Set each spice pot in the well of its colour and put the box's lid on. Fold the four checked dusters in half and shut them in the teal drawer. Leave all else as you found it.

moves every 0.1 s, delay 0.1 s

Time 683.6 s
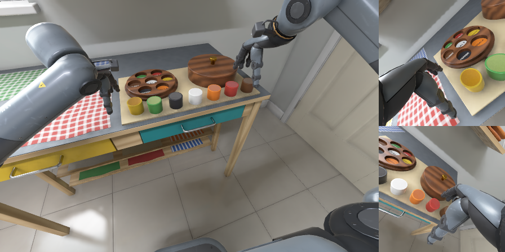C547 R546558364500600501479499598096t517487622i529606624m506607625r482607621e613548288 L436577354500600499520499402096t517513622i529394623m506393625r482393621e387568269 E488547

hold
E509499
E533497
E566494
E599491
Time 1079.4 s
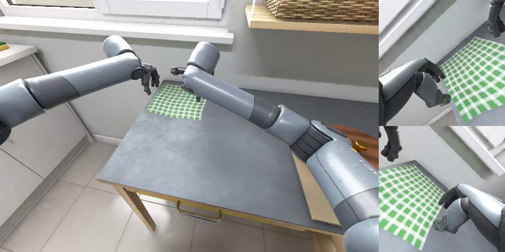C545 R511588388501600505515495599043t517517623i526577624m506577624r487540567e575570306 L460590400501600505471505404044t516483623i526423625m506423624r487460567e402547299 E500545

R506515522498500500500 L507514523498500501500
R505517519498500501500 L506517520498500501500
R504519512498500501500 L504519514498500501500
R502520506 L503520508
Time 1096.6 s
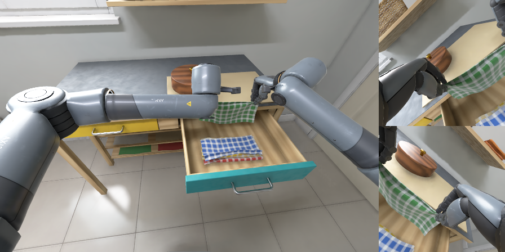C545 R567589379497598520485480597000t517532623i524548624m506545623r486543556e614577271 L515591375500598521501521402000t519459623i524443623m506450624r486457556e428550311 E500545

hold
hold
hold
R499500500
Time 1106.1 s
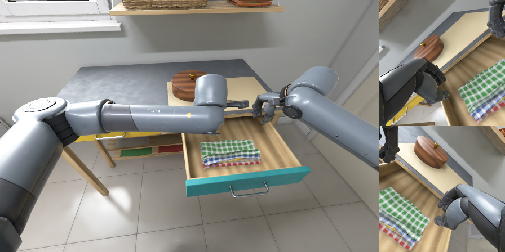C545 R567595359500600500481500598023t517527624i525566624m506567625r487540566e621571261 L515596353500600500505500400023t517473623i525433625m506433624r487460567e427557310 E500545

R500482500e500481501 L500482500e500481500
R500484500e499484501 L500484500e500484500
R500483500e499483500 L500483500e500483500
R499481500e500480500 L500481500e500480500
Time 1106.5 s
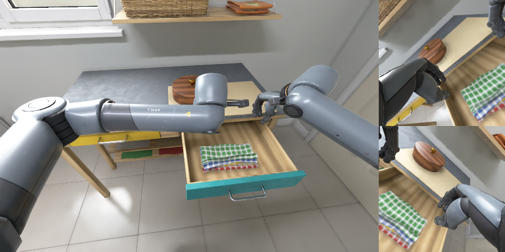C545 R567595359500600500481500598023t517527624i525566624m506567625r487540566e621571261 L516596353500600500505500400023t517473623i525433625m506433624r487460567e427556310 E500545

R499482500e500480500 L500482500e499481500
R500488499e500484499 L500489500e499485499
L500496500
R500500500
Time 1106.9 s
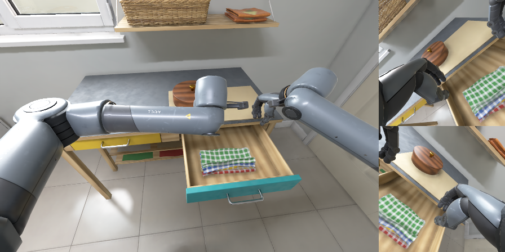C545 R567596359500600500481500598023t517527624i525566624m506567625r487540566e621571261 L516598353500600500505500400023t517473623i525433625m506433624r487460567e427557310 E500545

hold
L500499500
hold
R500501497501500500500t500496500i500504501m500504500 L497499499
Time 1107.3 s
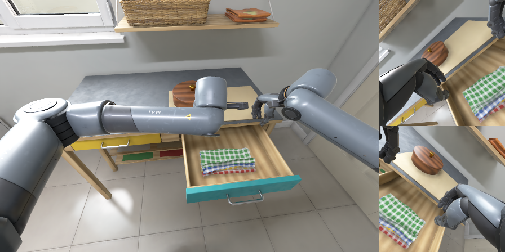C545 R567596359500600500481500598023t517527624i525566624m506567625r487540566e621570261 L516598353500600500505500400023t517473623i525433625m506433624r487460567e427556310 E500545

R499505491504500501500t500495500i501506501m500506500 L491500500502501500500
R498509485507501501500m500505500 L484501500504501500500
R498512479509501501500i500503500 L478501499505502500500
R497514475511500502500 L474501500505502499500
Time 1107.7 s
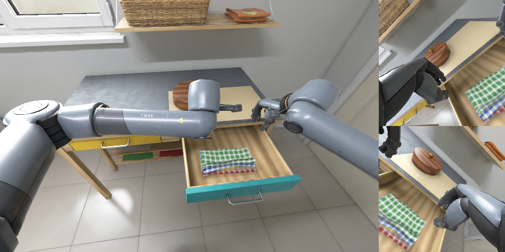C545 R567599354499600508482492598033t517522624i526572625m506572625r487540566e623571255 L511598353500600504503504400023t517473623i525433625m506433624r487460567e422557309 E500545

R496516472512499503500 L471502500506502499500
R496517472513500503500 L471501500506502500500e470498485
R496518472513500503500 L471501501506502500500e472497484
R497518472513500502500 L471501501506501500500e471497482
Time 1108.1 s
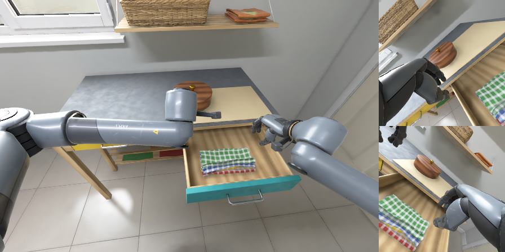C545 R565606343495596526483473595034t517522624i526572625m506572625r487540566e624576236 L498599353501599513500513401023t517473623i525433625m506433624r487460567e410557303 E500545

R497518472513500502500 L470502500507501500500
R496517472513500503500 L470502500506502500500
R496517472513501503500 L470502500506502500500
R495517472512501502500 L470502501506502500500
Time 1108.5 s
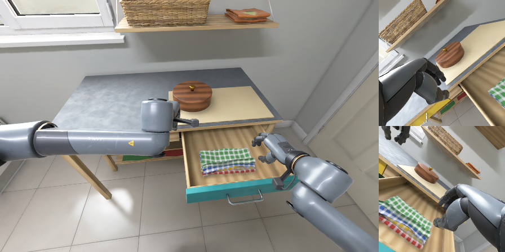C545 R563613331491589545484454587034t517522624i526572625m506572625r487540566e615588212 L485600354502597522498522403023t517473623i525433625m506433624r487460567e397556294 E500545

R495516472512501502500 L470502501506502500500
R495516472513501502500 L470502501507502500500
R494516472513501502500 L471502500507502499500e479491472
R493515472513501502500 L470502500506502499500
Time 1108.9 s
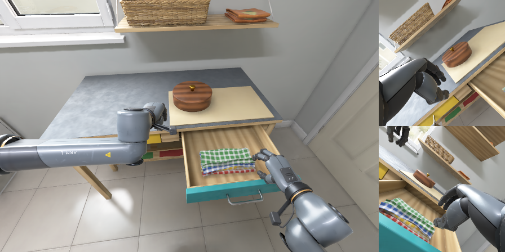C545 R562620320490579561487438577034t517522624i526572625m506572625r487540566e592596188 L473600355503595532495532405023t517473623i525433625m506433624r487460567e386555283 E500545

R494515473513501503500 L470502500506502500500
R494515473513500503500 L470502501506502500500
R494516474513500503500 L471502501506502500500
R494517476513501503500 L471502501506502500500
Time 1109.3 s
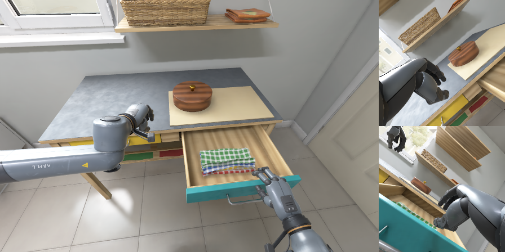C545 R559625308489565575489424564034t517522624i526572625m506572625r487540566e563594173 L460601355505591540492541409023t517473623i525433625m506433624r487460567e379551270 E500545

R494519479512501502500e473494496 L470502501507502499500
R495521482510501502500e490497499 L470502501507502499500
R495526484507501502500e500501501 L471502501506502500500
R495529487506501501500e505505503 L472502501506501500500
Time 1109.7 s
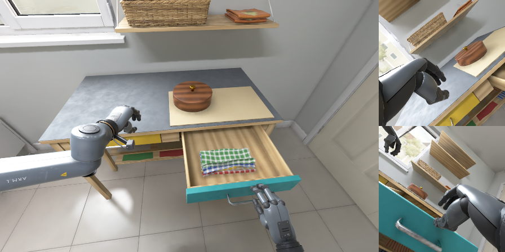C545 R557634299489551585493414550034t517522624i526572625m506572625r487540566e550592171 L447602356507587549490550414023t517473623i525433625m506433624r487460567e374546258 E500545

R495528490505501501500e508508505 L474502501506501499500
R496524492504501501500e508508505 L477502501505502499500
R497519494503501501500e507507505 L482502501503502500500
R498512497502501500500e505504504 L489501500502501500500
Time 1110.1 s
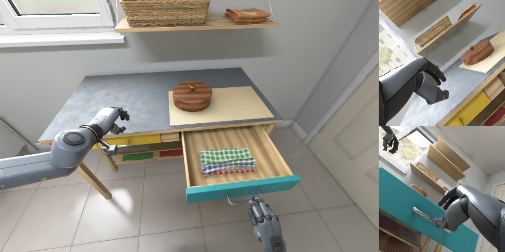C545 R555645295489544589495410543034t517522624i526572625m506572625r487540566e553594172 L436602357509582556488557418023t517473623i525433625m506433624r487460567e373541251 E500545

R499506498 L495500500
hold
hold
hold
hold
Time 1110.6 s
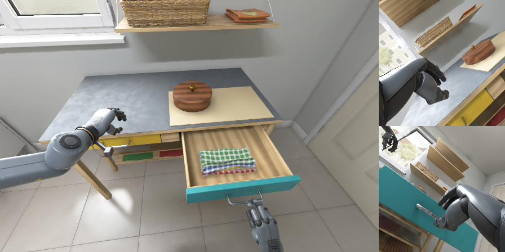C545 R554647294490543590495410542034t517522624i526572625m506572625r487540566e554595173 L434603357509582557488558419023t517473623i525433625m506433624r487460567e373540249 E500545

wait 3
R500502503
R499503507e507506504
R499505510e512508506
R499507511e513509508 L501499500
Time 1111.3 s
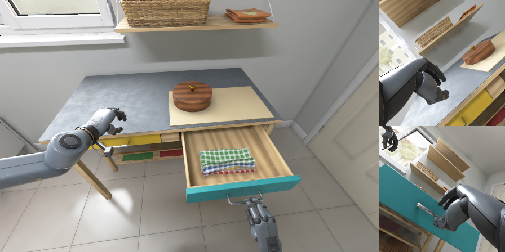C545 R554648296490543590495410542034t517522624i526572625m506572625r487540566e555596174 L434603357509582557488558419023t517473623i525433625m506433624r487460567e373540249 E500545

R499507512e513509509
R498507512e512508509 L500500500
R499505509e510506508
R500503506e507504505
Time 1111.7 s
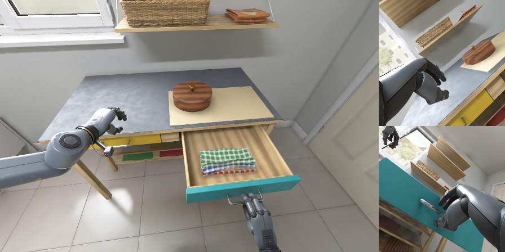C545 R553651302490543590495409542034t517522624i526572625m506572625r487540566e561600178 L434603357509582557488558419023t517473623i525433625m506433624r487460567e373540249 E500545

Re504502502
hold
R499500500
hold
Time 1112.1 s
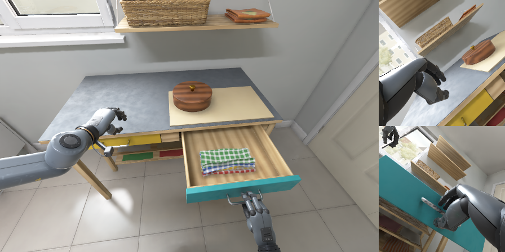C545 R553651303490543590495410542034t517522624i526572625m506572625r487540566e563601179 L434603357509582557488558419023t517473623i525433625m506433624r487460567e373540249 E500545

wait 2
Rt500507500i499493500m500495500
hold
Rt500507500i499493500m500495500
Rt500506500i499493500m500494500
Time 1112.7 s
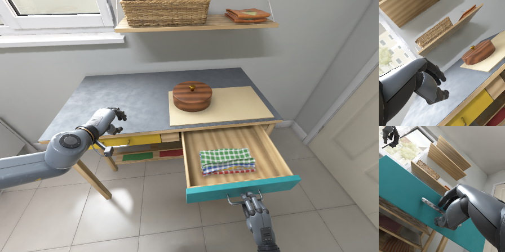C545 R553652303490543590495410543025t517526624i525567625m506569625r487540566e563601179 L434603357509582557488558419023t517473623i525433625m506433624r487460567e373540249 E500545

Rt500506500i499493500m500495500
Rt500506500i499493500m500494500
Rt500506499i499492499m500494499
Rt500506499i499492499m500494499
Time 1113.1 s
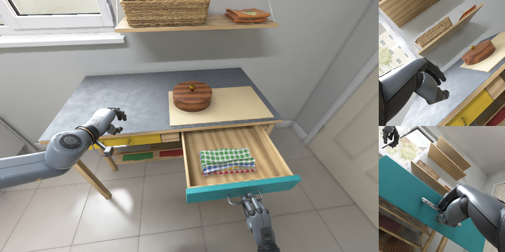C545 R553652303490543590495410543011t517533624i525559625m506562625r487540566e563601179 L434603357509582557488558419023t517473623i525433625m506433624r487460567e373540249 E500545

Rt500502500m500495500
Rt500500499m500496501
Ri500500499m500496501
Rt500503500i500499500m500499500
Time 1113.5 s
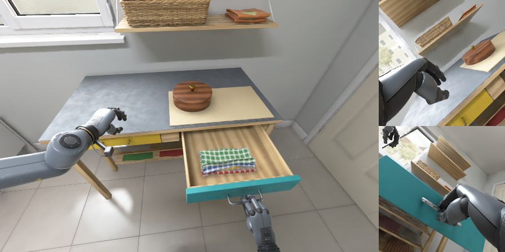C545 R553652303490543590495410542003t517535624i524553625m506556625r487540566e563601179 L434603357509582557488558419023t517473623i525433625m506433624r487460567e373540249 E500545

Rt501510498i500495499m500497498r500500499
Rt502517495i499491497m500495496r500500497
Rt502521492i499489495m500493495
R500499503m500494496r500500497
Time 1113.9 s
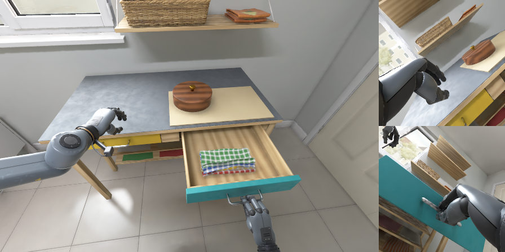C545 R553652303490543590495410543000t517537624i524553625m506553624r487540565e563601179 L434603357509582557488558419023t517473623i525433625m506433624r487460567e373540249 E500545

R500498508501500500500i499489496m500494497r500500497
R499498514t503519493
R498497520i499493497r500500497
R497497524501500500500i499493497r500500497
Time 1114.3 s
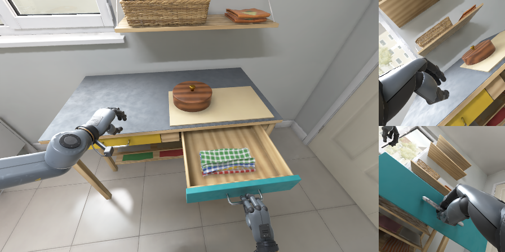C545 R553652306490542590495409542000t516539623i524549624m506549621r487540561e562604181 L434602357509582557488558419023t517473623i525433625m506433624r487460567e373540249 E500545

R496497526
R497497525501500500500r500501498e506512517
R497497525501500500500e509512518
R497497525501500500500r500501499 L500500500
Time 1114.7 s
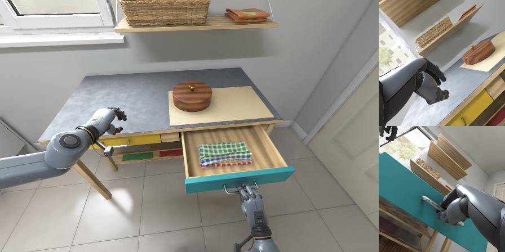C545 R552652316490541591495409541000t516539623i524549624m506549621r487541558e563609188 L434603357509582557488558419023t517473623i525433625m506433624r487460567e373540249 E500545

R497497525r500501499
R496498525501500500500r500501499e505511519
R496498526r500501499e507510521
R497498525t503518493i499494497
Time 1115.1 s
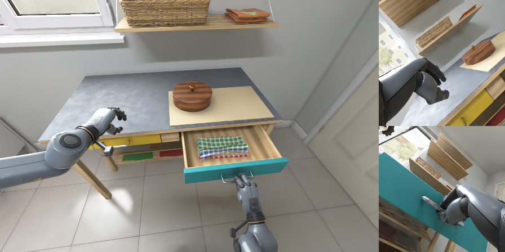C545 R551652327490539592496408539000t516539623i524548624m506549621r487542557e565614197 L434602357509582557488558419023t517473623i525433625m506433624r487460567e373540249 E500545

R497498525500500500500t503514494i500496498m500499500r500501499
R497498524t503517493i500494497m500498499
R497498525500500500500t502510496i500498499m500500501r500501498
R497498525501500500500t502515494i500495498m500498499r500500499
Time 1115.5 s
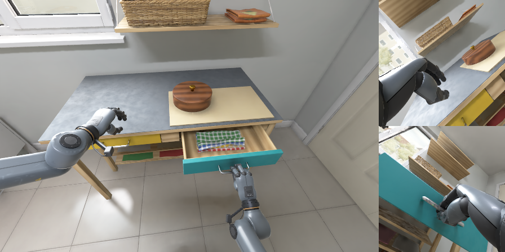C545 R549652338490538592496408538000t516539623i524549623m506549621r486543556e565619206 L434603357509582557488558419023t517473623i525433625m506433624r487460567e373540249 E500545

R497498525t502517493i500494497r500500501
R497499525m500497498r500500501
R497499525500500500500i500495497r500500501
R497498525t502513495i500497499m500499500r500500499
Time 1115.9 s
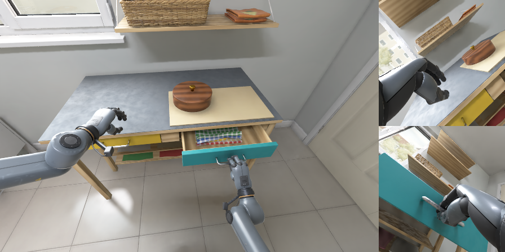C545 R548652349490537592496407537000t515540622i524549623m506548621r486543556e564622216 L434603357509582557488558419023t517473623i525433625m506433624r487460567e373540249 E500545

R497498524501500500500t502510496i500498499m500500501
R497499525t502515493i500495498m500498499r500500499
R498499525r500500501
R498499525500500500500
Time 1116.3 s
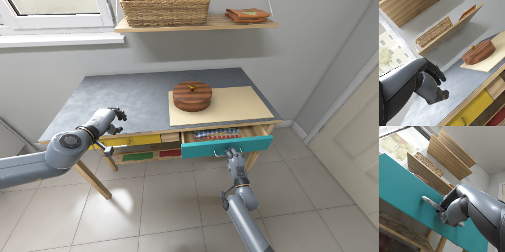C545 R547652360490535593496406535000t516539622i524549623m506549622r486543555e563624226 L434603357509582557488558419023t517473623i525433625m506433624r487460567e373540249 E500545

R497499524t502513494i500496498r500500501
R497499524500500500500t501507498i500499500m500501501r500501498
R498499522t500499500i500504501m500505502
R498499518500500500500m500505502r500499501
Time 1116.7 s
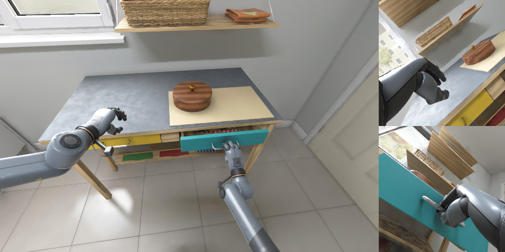C545 R546652371490534593496406534000t516540621i524549623m506549622r486544556e562625237 L434603357509582557488558419023t517473623i525433625m506433624r487460567e373540249 E500545

R498499513r500498503
R499500508t501508498i500497499m500498499r500498505
Rt502516495i499493498m500494497r500499503
R500500501t503518494i499492497m500493497r500501500
